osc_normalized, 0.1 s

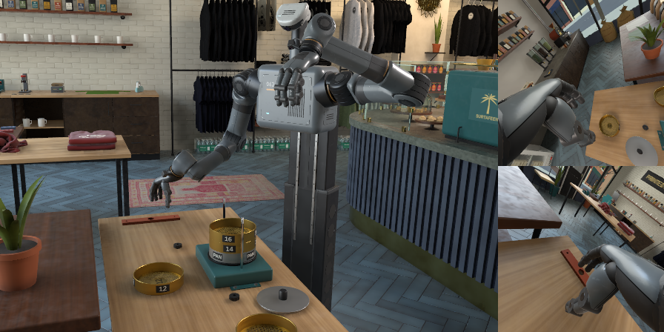R 352 -439 132, 5 -9 -99, -13 -99 8, 72, tips 17 2 123, 28 91 124, 6 91 124, -17 91 121. L 558 277 611, 5 0 -100, -100 1 -5, 59, tips 17 -8 124, 27 -84 125, 6 -85 125, -16 -84 121. Base. Camera 1702 960 746, -79 -56 -23, -58 81 2

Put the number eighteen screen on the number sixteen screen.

[-0.043, -0.104, -0.073, 0.017, -0.008, -0.100, -0.50, 0.000, 0.000, 0.000, 0.000, 0.000, 0.000, 0.000, 0.000, 0.000, 0.000, 0.000, 0.000, 0.034, 0.010, -0.143, -0.002, -0.023, -0.007, 0.21, 0.000, -0.011, 0.001, -0.002, 0.022, 0.000, 0.000, 0.024, 0.000, 0.002, 0.024, 0.000, 0.000, 0.000, 0.000]
